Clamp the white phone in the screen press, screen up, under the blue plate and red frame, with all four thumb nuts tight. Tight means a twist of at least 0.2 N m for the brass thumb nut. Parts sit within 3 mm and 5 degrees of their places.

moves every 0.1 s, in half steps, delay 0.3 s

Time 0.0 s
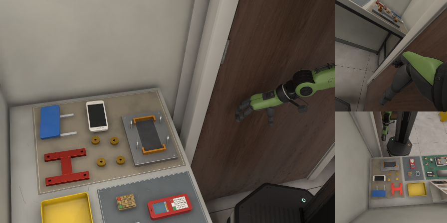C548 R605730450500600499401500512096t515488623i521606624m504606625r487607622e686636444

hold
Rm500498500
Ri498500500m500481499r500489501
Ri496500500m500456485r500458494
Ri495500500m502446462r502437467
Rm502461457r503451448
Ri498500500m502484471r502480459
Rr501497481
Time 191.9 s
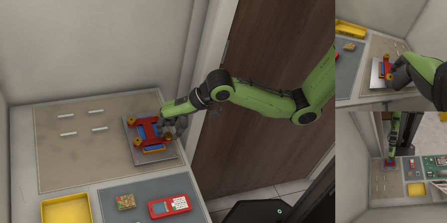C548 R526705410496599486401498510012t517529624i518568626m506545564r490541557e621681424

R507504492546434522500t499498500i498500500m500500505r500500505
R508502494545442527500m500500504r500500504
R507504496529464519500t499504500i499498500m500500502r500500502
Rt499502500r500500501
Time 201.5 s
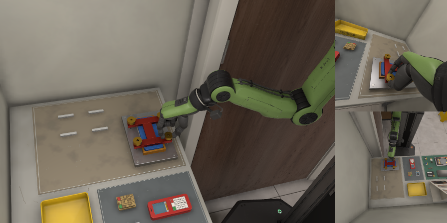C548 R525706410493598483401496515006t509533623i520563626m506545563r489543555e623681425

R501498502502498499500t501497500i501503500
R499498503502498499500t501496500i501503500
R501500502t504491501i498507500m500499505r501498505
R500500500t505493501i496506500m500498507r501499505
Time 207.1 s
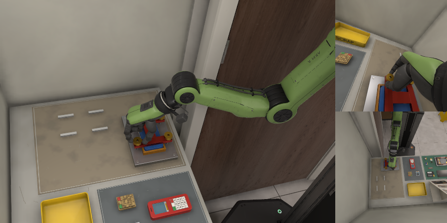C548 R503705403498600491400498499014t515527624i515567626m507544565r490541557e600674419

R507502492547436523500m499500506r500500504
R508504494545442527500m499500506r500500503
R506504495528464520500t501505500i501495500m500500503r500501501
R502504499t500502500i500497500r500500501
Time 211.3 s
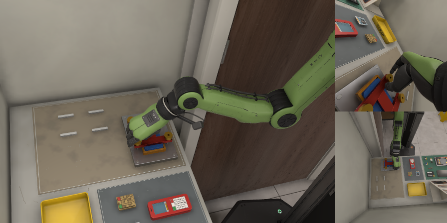C548 R503705402479594527419499442018t515523624i515571626m506543573r490540565e602674414

R499502503496506502500t500504500i500498499
R501502502496504502500t501505499i501493498
R499502503495506498500t502515495i503482494m500500497r500500498
R497502504486518494500t504524491i505472489r500500497
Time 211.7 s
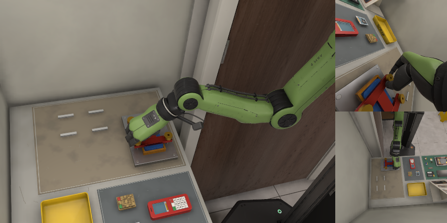C548 R503706402479594526417497444011t515528625i515564626m506544574r490540566e602675415

R496500504476532487500t503526490i505470487m500500497r500500497
R498500505471540486500t504526490m500500497r500500497
R498500505468544489500m500500497r500500497
R499500507469544491500m500500497r500500497
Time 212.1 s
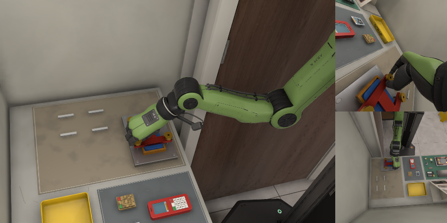C548 R503706403482596523414496450008t514530624i515563626m506544572r490540564e601674415

R501500506468544494500
R501502506469544495500t507526490m500500497r500501497
R502502508468544498500
R504502509467544501500t510525490m500500497r500501498
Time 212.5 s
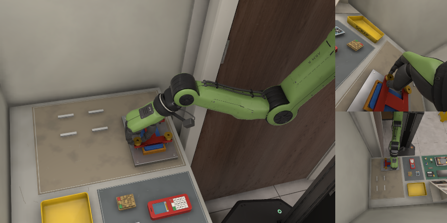C548 R503706403496600501402496483008t512531624i517563626m506544568r490540560e599674418

R504502507469540504500
R503502505479526504500t511525490m500500497r500501499
hold
hold
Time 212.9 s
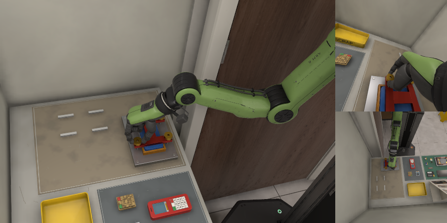C548 R503706403494598482401496511007t510531623i518563626m506544565r490541557e601675419

Rt511525490m500501500r500501499
Rt509519494i502478492
R503500501499502498500t503507499i500492498m501500500
R501498497501498497500t499499500i499501500m500499500r500499501
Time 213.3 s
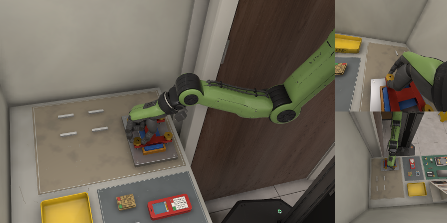C548 R503706403490596474403496523007t511531623i518563626m506544563r490542557e603676420

R497496495520474495500t499497500i499501500
R496494493539448494500t500496500i500502500
R497494490548434498500t500496500i500503499
R500496491547432506500t501495500i498505499m500499505r500499504
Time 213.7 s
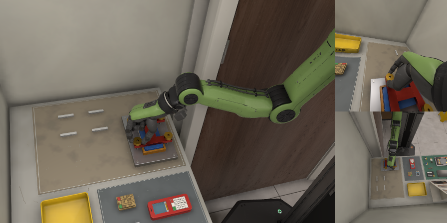C548 R503706403492596474403498523009t512531624i518565626m507545563r490543556e603675420

R503498492546432513500t503496500i498504499m500499507r500499505
R504500491546432517500t503497501i498502500m500500508r500499506
R507502492547434523500m500500506r500499505
R508504494545442527500t501500501i499500500m500500504r500499504
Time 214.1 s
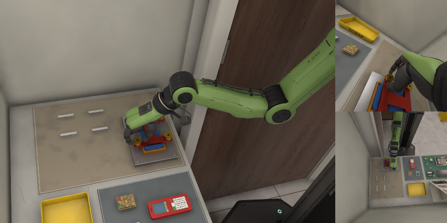C548 R503705403497600503402498480015t512526623i518569626m506544564r490542558e598673417

R506504495528464520500i499499500
R504506498t500504500i499495500r500500501
Rt500506500i500494500
R498502501497502499500i500494500
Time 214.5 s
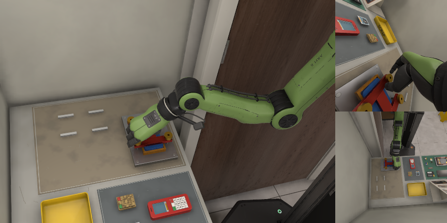C548 R503705402471590532424498435019t515523625i515571626m506543573r490540565e605676414

R498500501496504500500t500505500i500494500
R498502501496506502500t500505500i500494500
R498502501496504502500t501506498i501493498
R499502503495506498500t502517495i503484494m500501498r500501498
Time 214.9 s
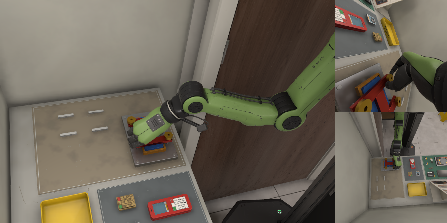C548 R503706402469590532425498434011t514528625i515566626m506543574r490540566e605676414

R496502504486518489500t504526490i505474489m500500497r500500497
R496500504475530481500t504528489i505473488m500500497r500500497
R496500504470540479500t504528489i502472488m500500497r500500497
R496500504467542483500t505527489m500500497r500500497
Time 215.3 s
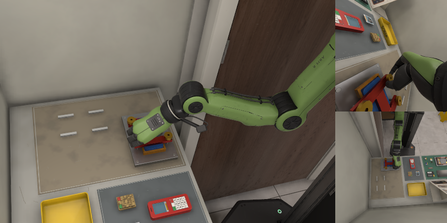C548 R503706402470590531423496436009t514529624i515564626m506543573r490540565e605676414

R496498509469544486500t508528490i505473489m500500497r500500497
R498498510468544489500t510528489m500500497r500500497
R498500510468546494500
R501500511467546496500m500500497r500501498
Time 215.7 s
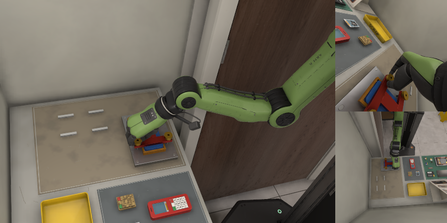C548 R503706402488598517409496459008t510530624i516563625m506544569r490540561e600674416

R501500511468546498500
R501502511469542500500
R503502510480528501500t511528489m500501498r500501499
hold
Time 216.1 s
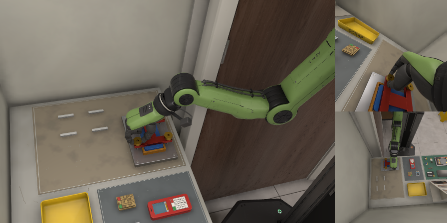C548 R503706402496600496401496490008t510531624i515563625m506544566r490541558e599674418

hold
Rt510527489r499501499
R502500504500502500500t508521493i504479492r500501499
R502500504499502498500t503507498i501493498r501500500
